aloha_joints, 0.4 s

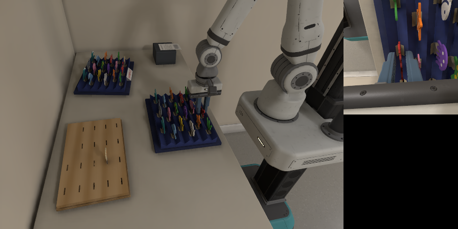R joints 9 12 145 -1 26 -97, 343 -46 68, -6 0 -100, 100 -1 -6, 16. Torso joints 503. Base. Camera 621 550 590, -20 -73 -65, -97 22 6
[0.153, 0.208, 2.532, -0.025, 0.457, -1.688, 0.15, 0.503, 0.000, 0.000, 0.000]

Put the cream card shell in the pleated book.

[0.148, 0.134, 2.509, -0.020, 0.554, -1.688, 0.15, 0.503, 0.000, 0.000, 0.000]
